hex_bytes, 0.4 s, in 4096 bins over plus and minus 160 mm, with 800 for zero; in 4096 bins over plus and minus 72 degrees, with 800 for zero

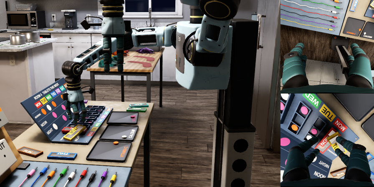R -284 491 1395, 2 100 2, 53 0 -85, 43, tips 19 -30 131, 19 29 131, -19 29 131, -19 -29 131. L -76 172 963, 0 100 0, -4 0 100, 112, tips 19 66 131, 19 -66 131, -19 -66 131, -19 66 131. Base. Camera 572, 0 26 96, 100 1 0

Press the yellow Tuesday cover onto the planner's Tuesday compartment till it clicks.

6A599484A8748D35B093C8007E78018008178018008178018007E98018057F5804800800800000800800800800800800800800800800800800800800800
